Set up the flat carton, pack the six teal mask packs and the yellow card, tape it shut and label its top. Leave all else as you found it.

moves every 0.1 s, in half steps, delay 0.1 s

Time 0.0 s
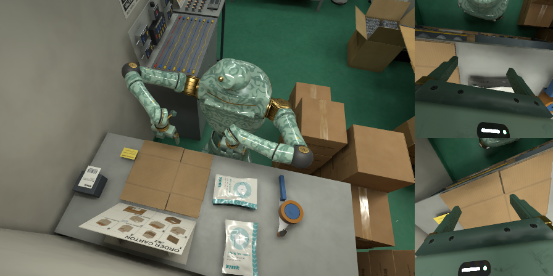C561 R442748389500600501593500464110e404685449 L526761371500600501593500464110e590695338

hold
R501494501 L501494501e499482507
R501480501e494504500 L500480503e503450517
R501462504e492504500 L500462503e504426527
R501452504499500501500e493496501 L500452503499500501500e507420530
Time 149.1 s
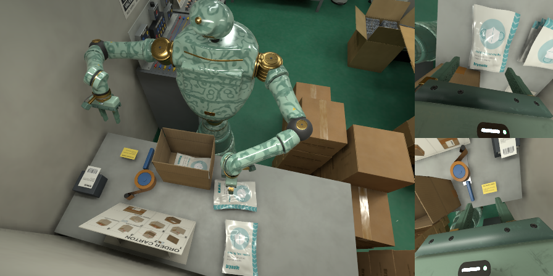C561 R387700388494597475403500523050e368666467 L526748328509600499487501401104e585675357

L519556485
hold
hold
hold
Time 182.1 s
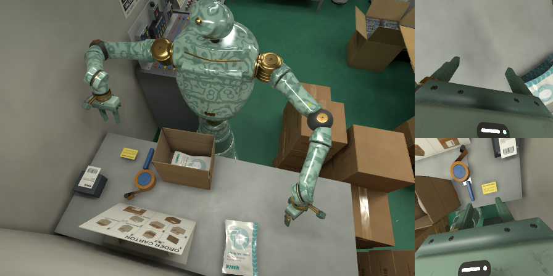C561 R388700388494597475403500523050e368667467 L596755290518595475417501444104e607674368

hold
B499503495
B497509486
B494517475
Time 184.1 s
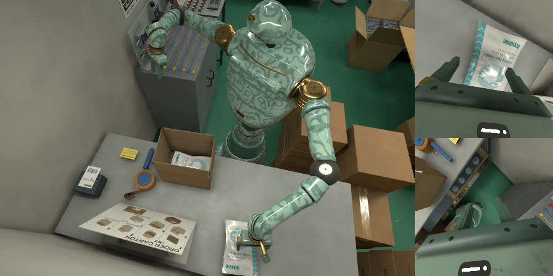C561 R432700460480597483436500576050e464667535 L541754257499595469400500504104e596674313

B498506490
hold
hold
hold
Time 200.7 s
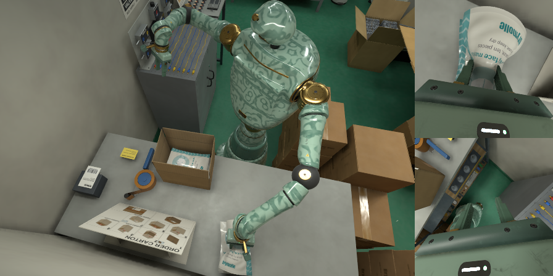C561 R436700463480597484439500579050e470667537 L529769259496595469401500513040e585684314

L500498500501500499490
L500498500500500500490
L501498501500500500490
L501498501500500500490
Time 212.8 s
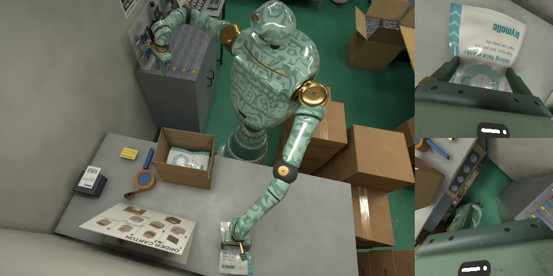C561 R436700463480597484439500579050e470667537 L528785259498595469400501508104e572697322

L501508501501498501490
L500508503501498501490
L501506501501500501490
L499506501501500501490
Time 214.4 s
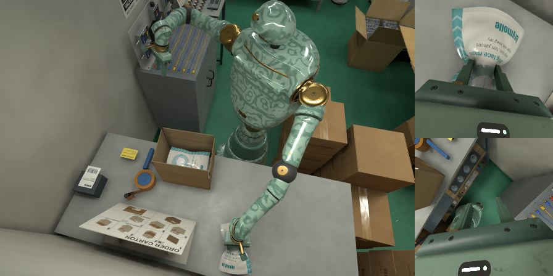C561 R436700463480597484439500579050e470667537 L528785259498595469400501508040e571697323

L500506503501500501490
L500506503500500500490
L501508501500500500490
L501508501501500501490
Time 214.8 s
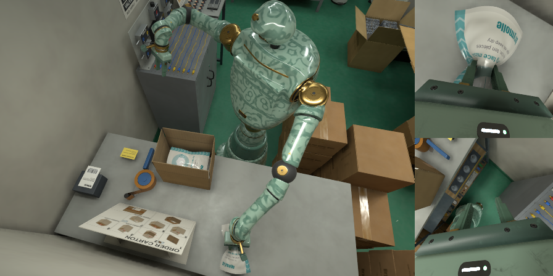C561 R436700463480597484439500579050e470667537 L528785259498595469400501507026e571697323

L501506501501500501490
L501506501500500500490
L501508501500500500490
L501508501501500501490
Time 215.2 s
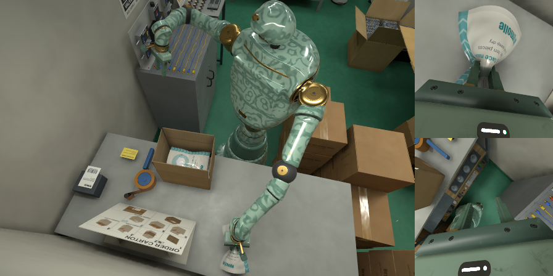C561 R436700463480597484439500579050e470667537 L528785259498595469400500507016e571697323

L500506503501500501492
L500500503500500500492
L501490501500500500493
L501476501503500500493
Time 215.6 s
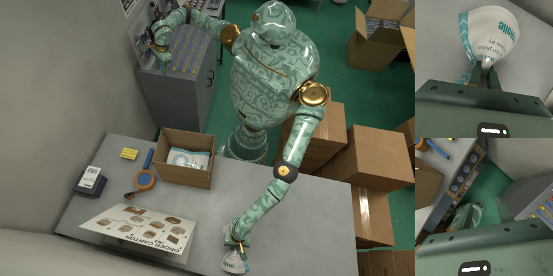C561 R436700463480597484439500579050e470667537 L528784259498595469400500507013e572697322

L501460501500500500494
L501440501500502500500
L501428501
L503448503
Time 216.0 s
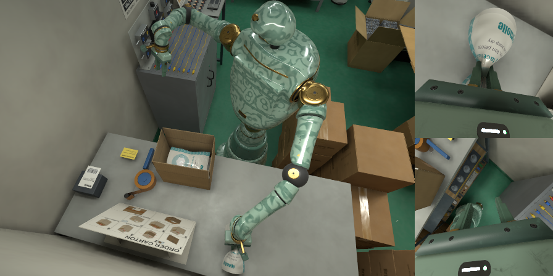C561 R436700463480597484439500579050e470667537 L528775259497595469400500508013e578690317

L501478501
hold
hold
hold
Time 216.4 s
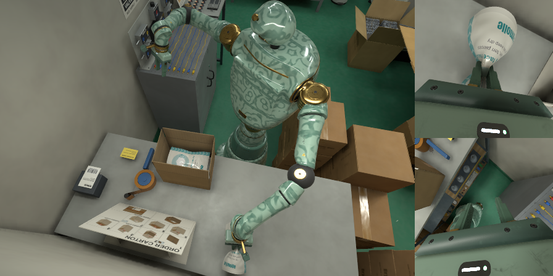C561 R436700463480597484439500579050e470667537 L528770259498595469400500508013e581686315

hold
hold
hold
hold
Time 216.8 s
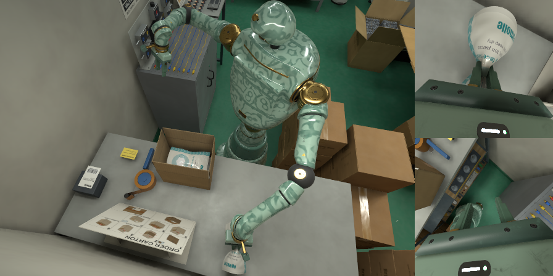C561 R436700463480597484439500579050e470667537 L528770259497595469400500508013e581686315

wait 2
L489460514500488503500
L479420527501478507500
L471398534503474509500
L469402537503474509500
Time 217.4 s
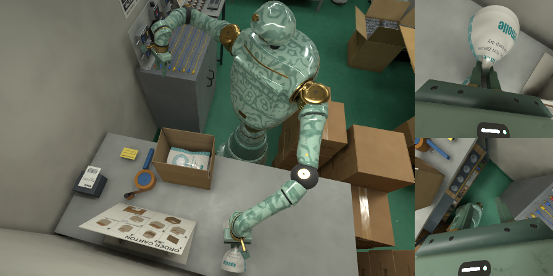C561 R436700463480597484439500579050e470667537 L525763261497595469400497500013e584681313

L464404538503474506500
L464406538504474504500
L464406544507474504500
L463408548507474504500
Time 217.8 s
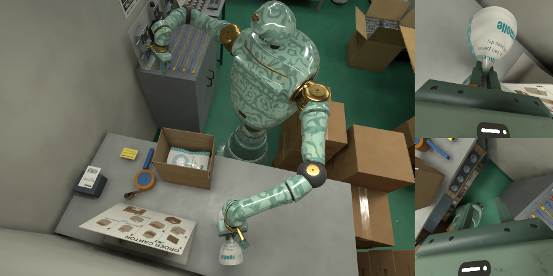C561 R436700463480597484439500579050e470667537 L517741270498595470403492479013e583668312

L460410551506474503500
L460412553507476501500
L460416556507476501500
L458420560507474501500
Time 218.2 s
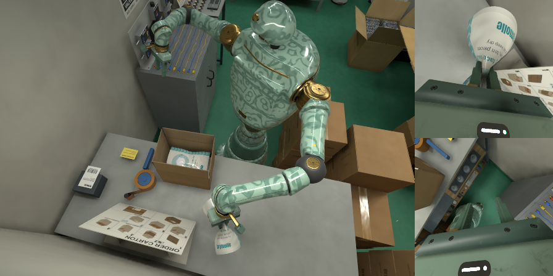C561 R436700463480597484439500579050e470667537 L510724279501596474407491463013e579661313

L458424566507474501500
L458426569506474500500
L457432573506474500500
L457438576506472500500
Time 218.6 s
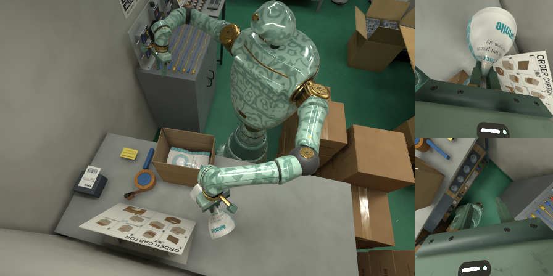C561 R436700463480597484439500579050e470667537 L500707293505598478418491444013e568651319

L458444580506472500500
L458450586506472500500
L457458590506472500500
L457466593506472500500
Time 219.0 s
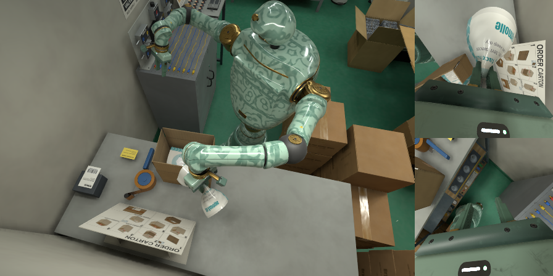C561 R436700463480597484439500579050e470667537 L492697308508598483429493430013e560646324

L458476594506470500500
L461488597504468499500
L461500597504468499500
L462512599504468499500
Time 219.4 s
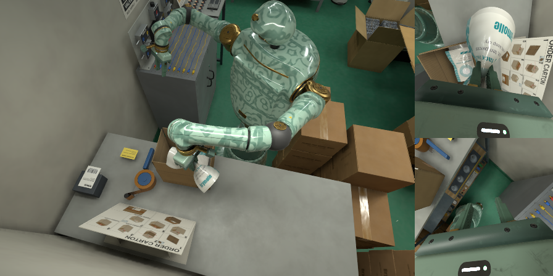C561 R436700463480597484439500579050e470667537 L483691328511599488446496416013e549643334

L462526596504468499500
L464540592504468499500
L468556582503466497500
L473568569503468497500
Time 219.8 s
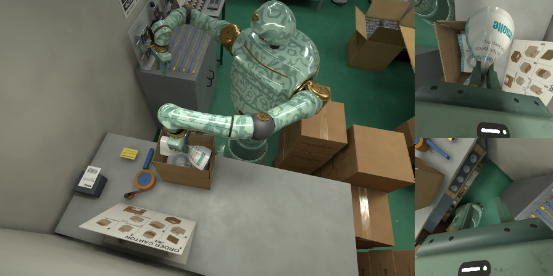C561 R436700463480597484439500579050e470667537 L475696348515599493468498405013e538647345

L483580542501480499500
L494588514
L500592500501500501500
L501592499
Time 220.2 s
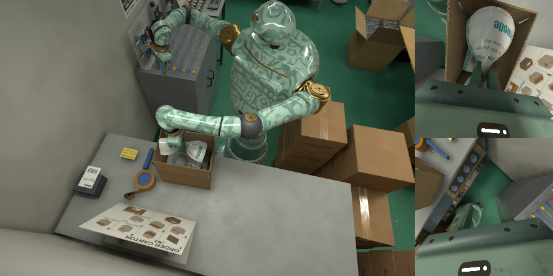C561 R435700463480597484439500579050e470667537 L471713358518598496482499402013e533658351

L500592500
L500592500
L500592500
L500590500
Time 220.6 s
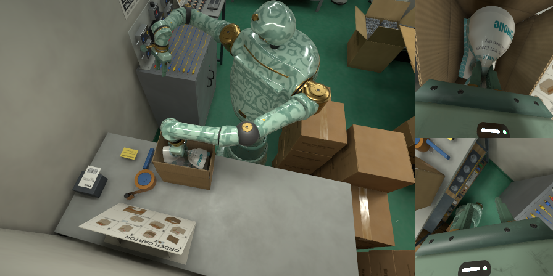C561 R436700463480597484439500579050e470667537 L471733358517598497482500402013e533670351

L500576500
L500558500
L500536500
L501522499500500500540
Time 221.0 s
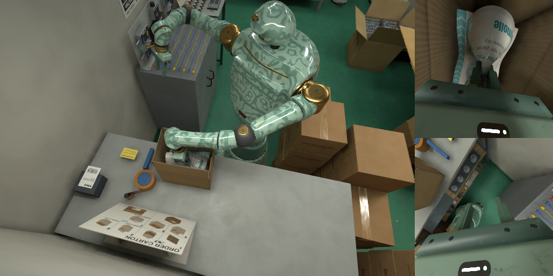C561 R436700463480597484439500579050e470667537 L471749358517598497482500402013e532680354

L500510500500500500540
L500504500500500500534
hold
hold
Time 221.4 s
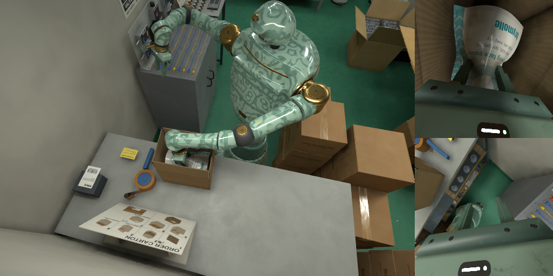C561 R436700463480597484439500579050e470667537 L471752358517598497482500402057e532682356

hold
hold
hold
hold
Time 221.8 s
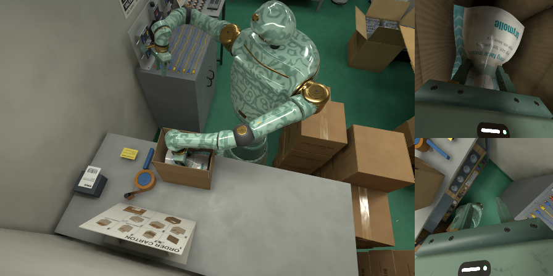C561 R436700463480597484439500579050e470667537 L471752358517598497482500402057e532682356

hold
hold
hold
hold
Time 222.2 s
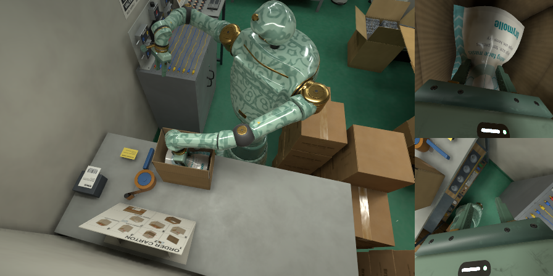C561 R436700463480597484439500579050e470667537 L471752358517598497482500402057e532682356

hold
hold
hold
hold
hold
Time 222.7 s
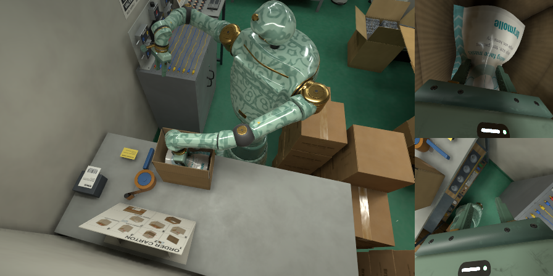C561 R436700463480597484439500579050e470667537 L471752358517598497482500402057e532682356

R487538521500496500540 L503494500500500500540
R473576538500492500540 L503486500500500500540
R463596536500492500540 L501466501500500500540
R456598524500492500515 L499446501500500500512
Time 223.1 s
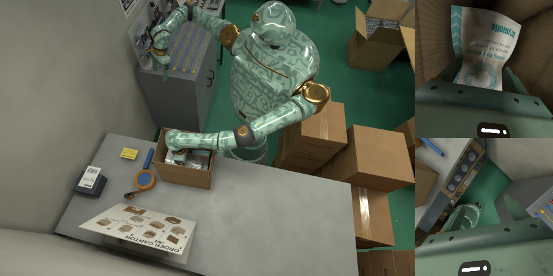C561 R432710468480597484436500577098e474665540 L471750358517598497482500402097e532681355

R449600511500492500500 L500422500
R445598504501492501500 L501404499
R443596500501494501500 L503394500
R439594495501494501500 L503394500500500500500
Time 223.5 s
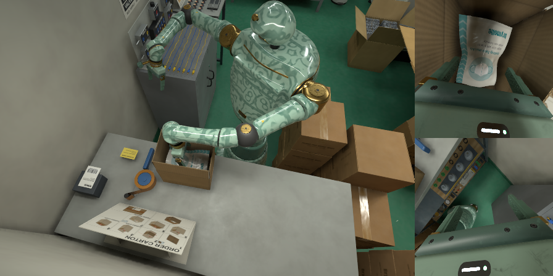C561 R419733469482597483431500573104e471671537 L471730358517599497482500402104e533669350

R436592490500494500500 L504394501
R431588484500494500500 L509400497
R429584480501494501500 L538430476501504499500
R428582475500494503500 L571466453501506499500
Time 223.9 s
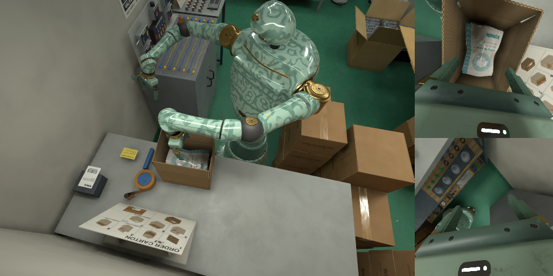C561 R407750467484597482429501570104e466681530 L472712357516599497482500402104e534659349

R427576465500494503500 L594486441501506499500
R431568464501494501500 L599488441501506501500
R456542476 L597490444500506506500e595502415
R483516491 L594490447497506508500e604508423
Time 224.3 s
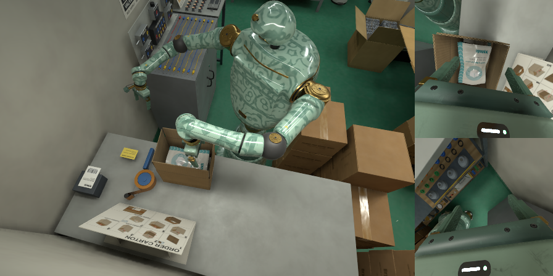C561 R393765461485597482426501567104e460693512 L490708346515599496477500403104e549655330

L597490447496506510500
L597490447497506511500
L595490446497506511500
L595490446497506511500
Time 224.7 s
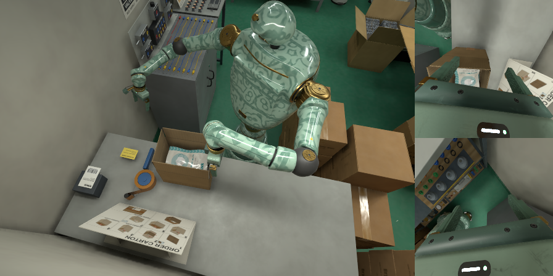C561 R392766460484597482425500567104e459695509 L512706333505600493472494404104e578656314

L594490447496506510500
L594488447494506511500
L594486444494506511500
L594486444496506513500
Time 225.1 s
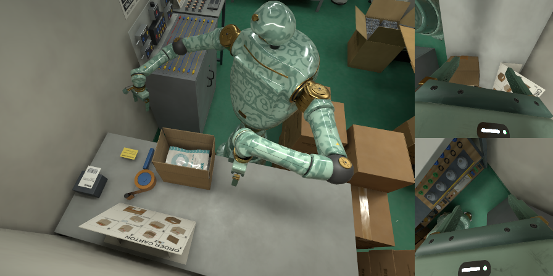C561 R392766460484597482426500567104e459695509 L529704324496599490469489405104e597657310

L592488443496506513500
L592488443493506513500
L590486443493508515500
L584488448493508515500
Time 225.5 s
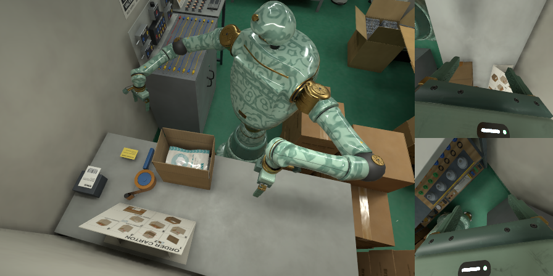C561 R392766460484597482426500567104e459695509 L548701312486598486466482408104e624660313

L554494467494504511500
L521498487
L500498497499500499500
hold
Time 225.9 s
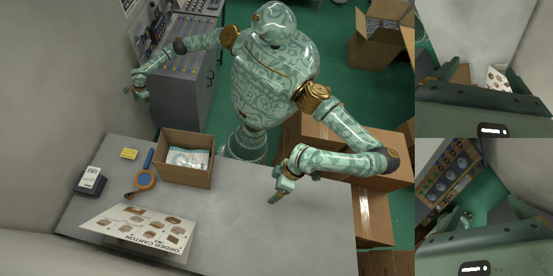C561 R392766460484597482426500567104e459695509 L558700306479596484464477409104e640663319

L500500500
hold
hold
hold
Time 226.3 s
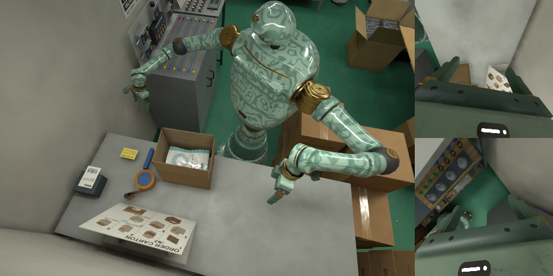C561 R392766460484597482426500567104e459695509 L558700306479597484464477409104e639663319

R501498501 L501500501
hold
hold
hold
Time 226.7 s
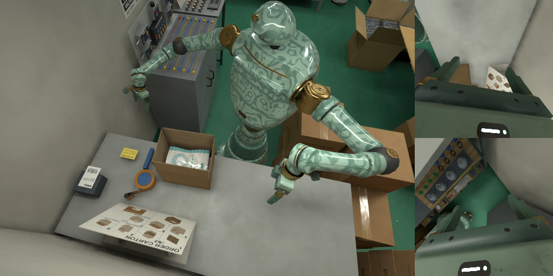C561 R392765460484597482426500567104e459695509 L558700306479597484464477409104e639663319

hold
B500499503
B501495513
B502489528
B503483543
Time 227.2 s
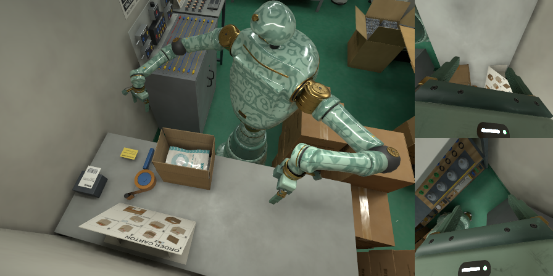C561 R390765455485597481423500564104e455695506 L562700307480597483468477408104e643663324

B504479556
B506475565
B506473572
B506472574
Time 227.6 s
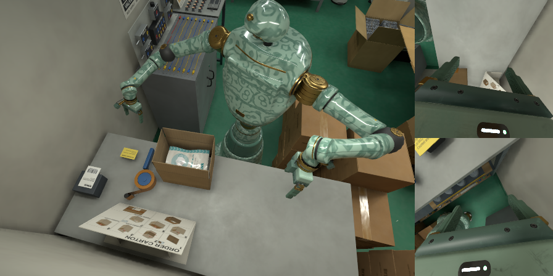C561 R383765432488597479414500551104e442695495 L576700312483597480482477404104e651663338

B507472574
B506473569
B505477562
B504481551
